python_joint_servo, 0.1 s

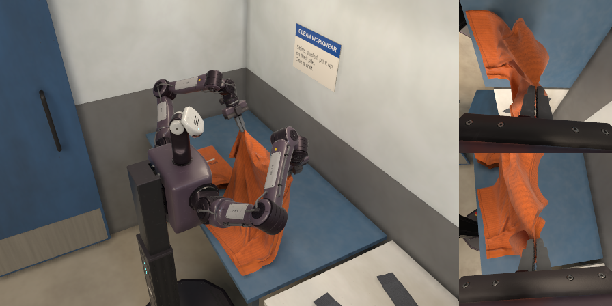R joints 159 60 -117 109 -83 50 58, 416 -212 1245, 18 42 -89, 98 -8 16, 3. L joints 151 56 -108 111 -78 48 68, 419 159 1244, 17 -42 -89, 99 6 16, 3. Torso joints 712. Base. Camera -373 -1196 2237, 38 72 -58, 88 -48 -1
right.servo_j([2.771, 1.048, -2.044, 1.910, -1.455, 0.867, 1.020])
right.gripper.move(0.003)
left.servo_j([2.642, 0.972, -1.894, 1.942, -1.361, 0.836, 1.192])
left.gripper.move(0.003)
torso.move(0.712)
base.move(0.000, 0.000, 0.000)

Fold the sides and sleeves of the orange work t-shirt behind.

right.servo_j([2.773, 1.045, -2.050, 1.909, -1.450, 0.869, 1.022])
right.gripper.move(0.001)
left.servo_j([2.642, 0.972, -1.896, 1.941, -1.361, 0.836, 1.191])
left.gripper.move(0.004)
torso.move(0.737)
